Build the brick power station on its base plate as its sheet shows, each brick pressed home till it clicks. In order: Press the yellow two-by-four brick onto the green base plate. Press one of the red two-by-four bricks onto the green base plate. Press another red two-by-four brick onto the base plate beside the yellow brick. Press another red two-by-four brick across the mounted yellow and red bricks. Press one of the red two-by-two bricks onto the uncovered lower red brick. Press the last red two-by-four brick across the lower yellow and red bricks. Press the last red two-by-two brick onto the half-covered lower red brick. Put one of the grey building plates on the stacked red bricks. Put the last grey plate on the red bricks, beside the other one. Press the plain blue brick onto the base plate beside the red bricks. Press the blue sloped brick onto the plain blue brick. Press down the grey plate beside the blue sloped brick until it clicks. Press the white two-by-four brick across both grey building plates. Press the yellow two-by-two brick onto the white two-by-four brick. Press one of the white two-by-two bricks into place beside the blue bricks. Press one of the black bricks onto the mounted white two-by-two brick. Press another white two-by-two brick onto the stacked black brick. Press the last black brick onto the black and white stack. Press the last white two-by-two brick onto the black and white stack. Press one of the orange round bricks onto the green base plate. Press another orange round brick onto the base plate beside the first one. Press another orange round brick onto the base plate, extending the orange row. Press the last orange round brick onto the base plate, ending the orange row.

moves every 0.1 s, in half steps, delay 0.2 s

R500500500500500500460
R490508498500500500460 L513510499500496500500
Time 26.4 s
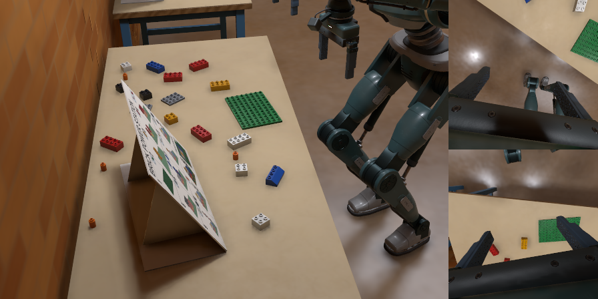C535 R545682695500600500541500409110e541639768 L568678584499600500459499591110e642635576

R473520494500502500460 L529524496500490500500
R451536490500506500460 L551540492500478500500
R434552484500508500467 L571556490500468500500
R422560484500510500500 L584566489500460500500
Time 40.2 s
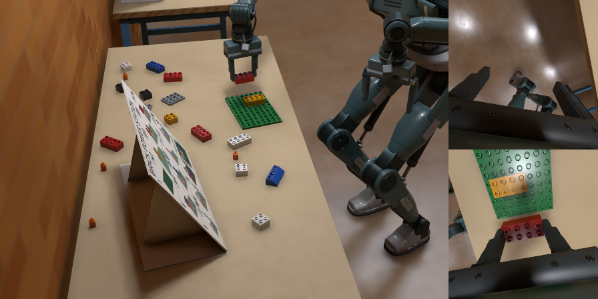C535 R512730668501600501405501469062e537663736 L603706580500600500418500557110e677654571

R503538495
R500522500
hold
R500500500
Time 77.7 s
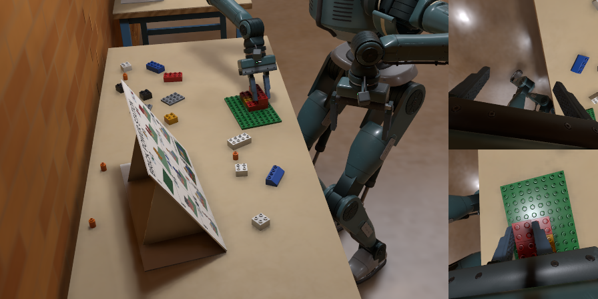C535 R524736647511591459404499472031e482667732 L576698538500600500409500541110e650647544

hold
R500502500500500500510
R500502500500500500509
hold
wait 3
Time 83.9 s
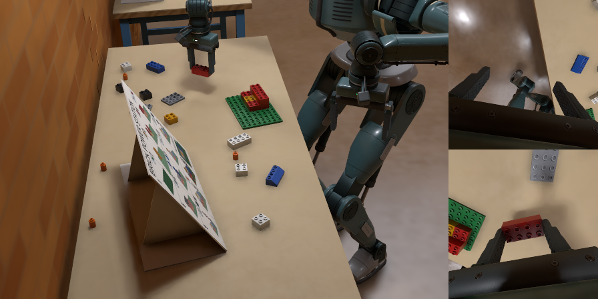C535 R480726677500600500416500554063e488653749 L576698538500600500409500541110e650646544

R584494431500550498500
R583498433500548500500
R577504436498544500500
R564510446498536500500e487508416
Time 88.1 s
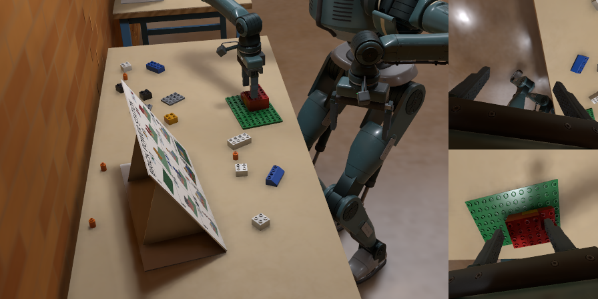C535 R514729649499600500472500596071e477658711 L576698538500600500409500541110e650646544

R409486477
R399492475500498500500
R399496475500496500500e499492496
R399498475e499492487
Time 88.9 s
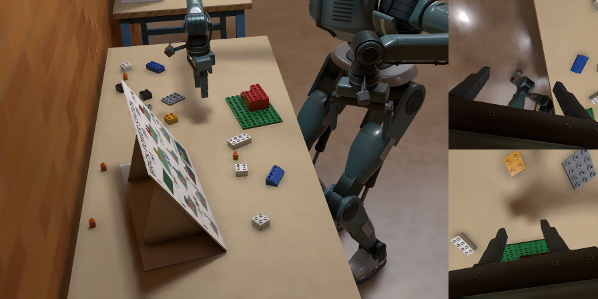C535 R475724639500600500468500595059e477654713 L576698538500600500409500541110e650647544

R399502473
R399504475500498502500
R401506475500498502500
R407512477500496502500
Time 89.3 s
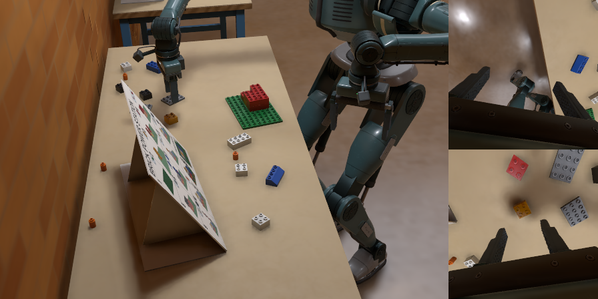C535 R453724634500600500466500594059e477656705 L576698538500600500409500541110e650647544

R422518480
R444524484
R467532491
R485532495
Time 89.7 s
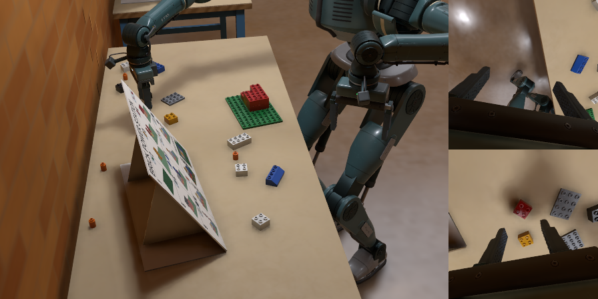C535 R435726629501600500465501593059e480659689 L576698538500600500409500541110e650647544

R496522497
hold
R500502500
hold
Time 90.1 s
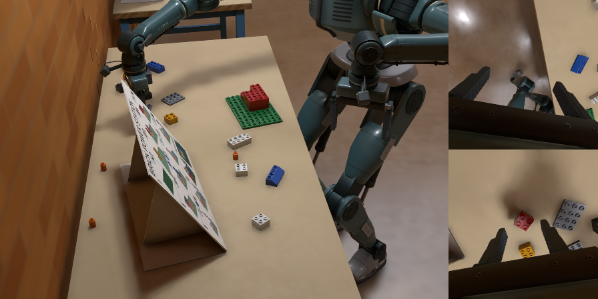C535 R431732628500600500465500593059e482663682 L576698538500600500409500541110e650647544

R500504500500500500478
R500520500
R500538500
R500546498
R498538500
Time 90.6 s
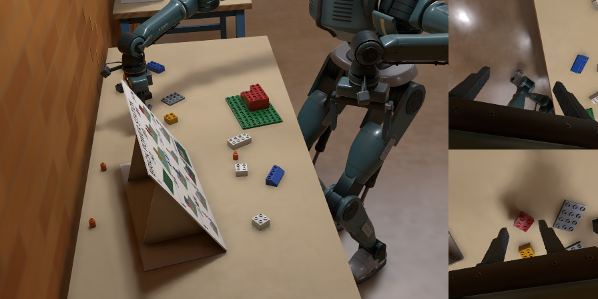C535 R431732628500600500464500593052e483664681 L576698538500600500409500541110e650647544

R500522500
hold
hold
R500506500500500500485
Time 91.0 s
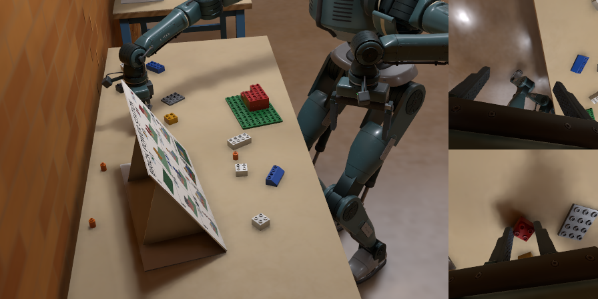C535 R431741628500600500464500593036e485668678 L576698538500600500409500541110e650647544

hold
hold
hold
hold
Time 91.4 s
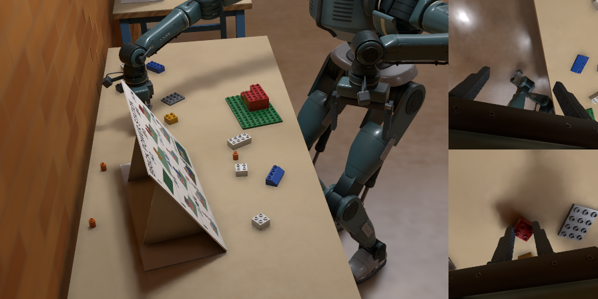C535 R431741628500600500465500593031e485668678 L576698538500600500409500541110e650647544

hold
R500482500
R502460500
R507446504500502500500
R519448508500506498500
R538458516500512498500
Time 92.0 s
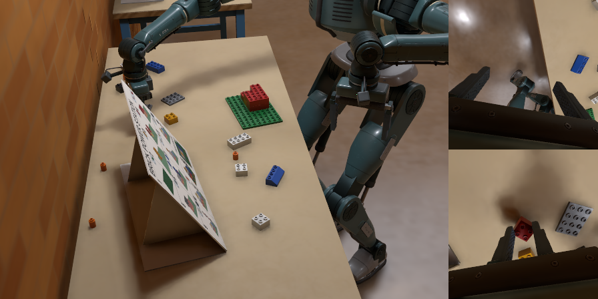C535 R431735628499600500465500594031e483666680 L576698538500600500409500541110e650647544

R558470526500516498500
R577478534500522500500
R592482541500528500500e486472587
R601486543500530498500 Le502498500
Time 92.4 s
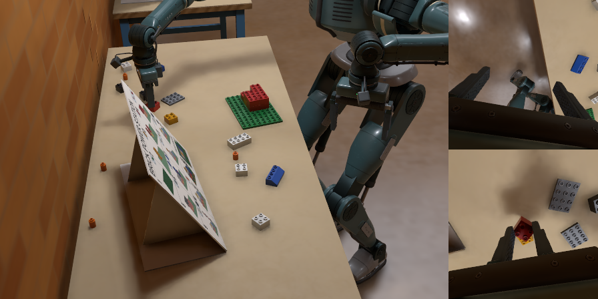C535 R439728632500600500472500596031e479659694 L576698538500600500409500541110e650647544

R603488546501532496500
R601490543500534498500
R601494545500534498500
R599492543500534498500
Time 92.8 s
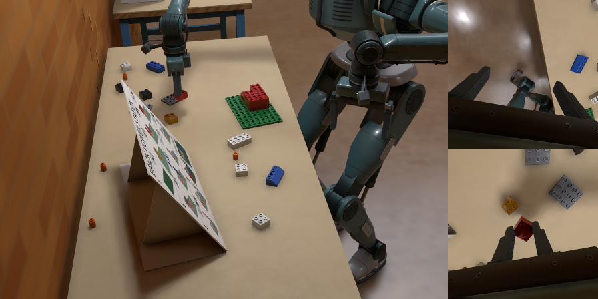C535 R463724642499600500497500600031e477654712 L576698538500600500409500541110e650646544

R599492543500534498500
R599492543500532498500
R601494545500532498500
R595500542500530498500
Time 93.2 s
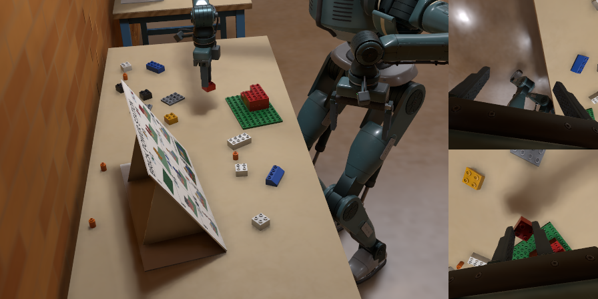C535 R484722652499600500522501598031e478653724 L576698538500600500409500541110e650646544

R590508539500526498500e503504513
R571518531502520498500e499504504
R549528520500514500500
R527538510500508500500
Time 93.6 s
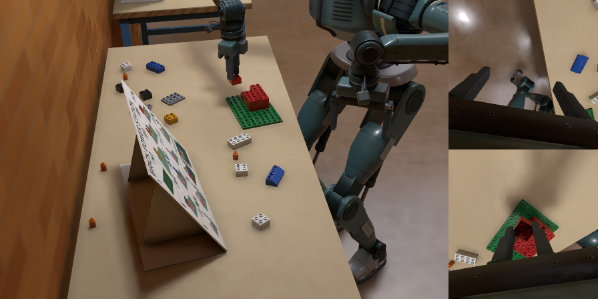C535 R504722660499600500541500591031e480654730 L576698538500600500409500541110e650646544

R509540504500504500500
R502532502
R500514500
hold
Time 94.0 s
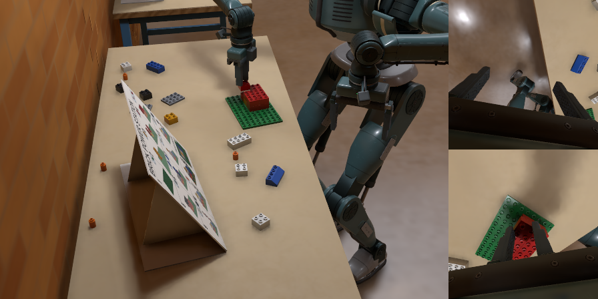C535 R509730663499600500547500588031e480657729 L576698538500600500409500541110e650647544

hold
R500500500
R507504497
R514506493500502500500
R509508494
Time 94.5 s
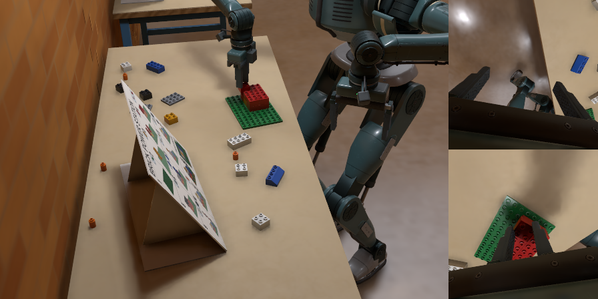C535 R509731662499600500547501588031e480658729 L576698538500600500409500541110e650647544

R505508497
R500508500
R500508500
R500512500
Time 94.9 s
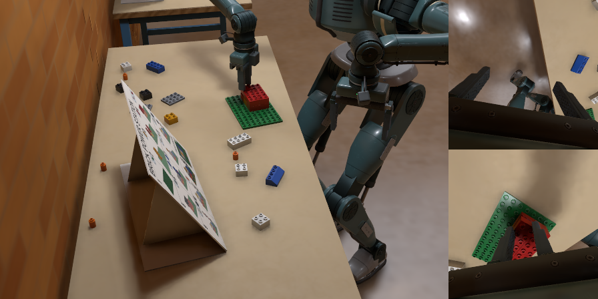C535 R511733661499600500547501588031e479659726 L576698538500600500409500541110e650647544

R500518500
R500522500
R500522500
R500524500
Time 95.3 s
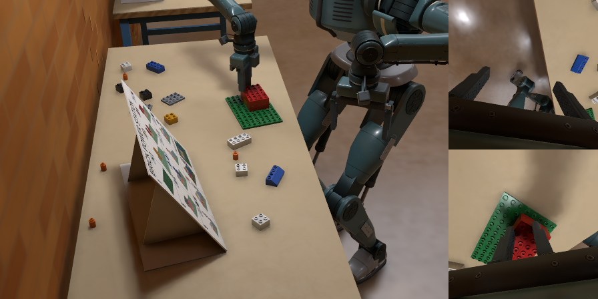C535 R511734661499600500547500588031e479660726 L576698538500600500409500541110e650647544

R500522500
R500514500
R500506500
hold
hold
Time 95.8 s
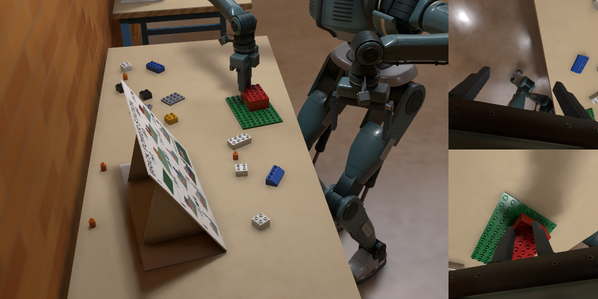C535 R511734661499600500547500588031e479660726 L576698538500600500409500541110e650647544

R500504500
hold
R500506500
R500510500
R500516500
R500524500
R500530500
hold
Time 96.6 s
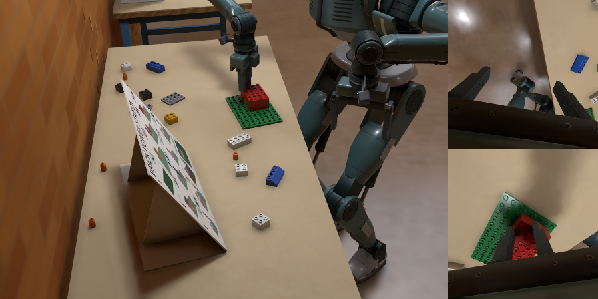C535 R511734661499600500547500588031e479660726 L576698538500600500409500541110e650647544

hold
R500518500
R500508500
R500506500e498494500
R500504500e498492498
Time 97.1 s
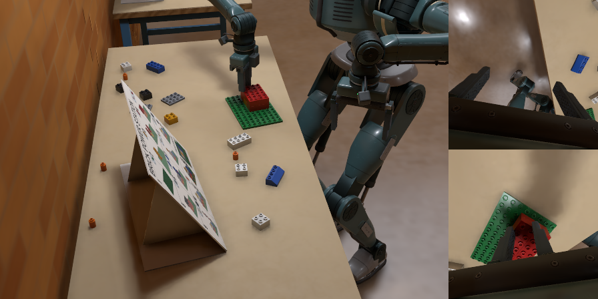C535 R511734661499600500547500588031e479661726 L576698538500600500409500541110e650647544

hold
hold
R500504500500500500510
R500504500500500500506
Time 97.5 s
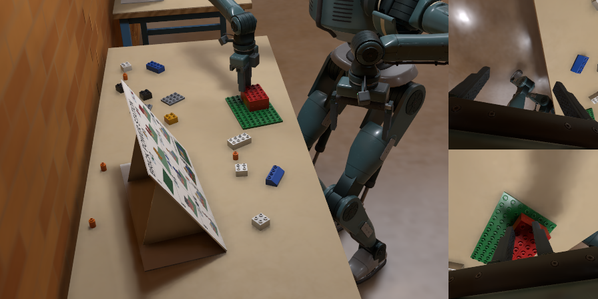C535 R511734661499600500547500588031e479659726 L576698538500600500409500541110e650647544

hold
hold
R500492500
R500472500
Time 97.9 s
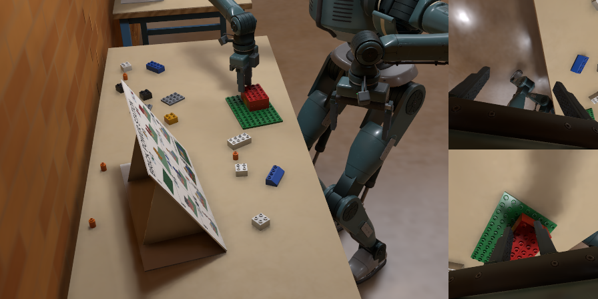C535 R511734661499600500547500588037e479659726 L576698538500600500409500541110e650647544

R492456500
R479456502500504500500
R454466505500508500540
R425482507500512500540
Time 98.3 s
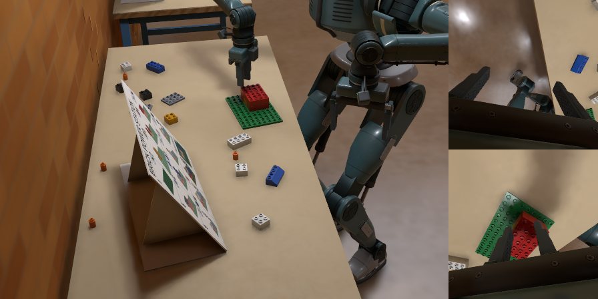C535 R511729661499600500547500588037e479657727 L576698538500600500409500541110e650647544

R402494508500516500540
R394504509500518500500
R390508510500518500500
R387512511500520500500e504498511
